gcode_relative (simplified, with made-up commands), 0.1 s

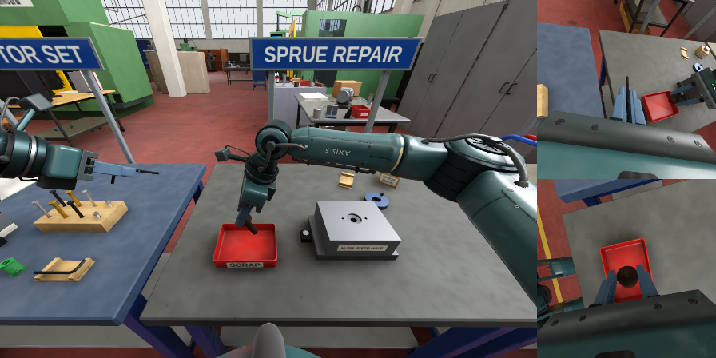R 430 67 126, 0 37 -93, 100 1 0, 35. L 443 305 241, 67 -40 -63, -40 -91 14, 4. Base. Head 0 34. Camera 118 0 445, 82 0 -57, 0 -100 0

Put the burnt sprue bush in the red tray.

T1 G91 G1 X0.3 Y0.0 Z-1.0 A0.0 B0.0 C0.0 S0.3
T2 G91 G1 X0.0 Y0.0 Z0.0 A0.0 B0.0 C0.0 S0.0
